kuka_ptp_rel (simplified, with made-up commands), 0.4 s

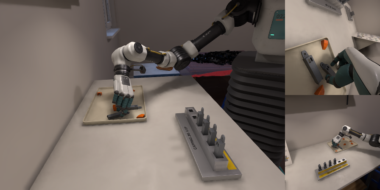R joints 39 39 74 63 -79 -78, 594 -456 24, 35 -19 -92, 47 88 0, 16, tips 15 25 124, 15 69 126, 7 43 74, -10 40 66, -22 39 60. Torso joints 269. Base. Camera 993 -53 366, -72 -53 -44, -58 82 -4

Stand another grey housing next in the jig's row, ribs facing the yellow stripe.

PTP_REL {A1 -0.08, A2 -0.23, A3 -0.55, A4 -0.10, A5 0.37, A6 -0.50}
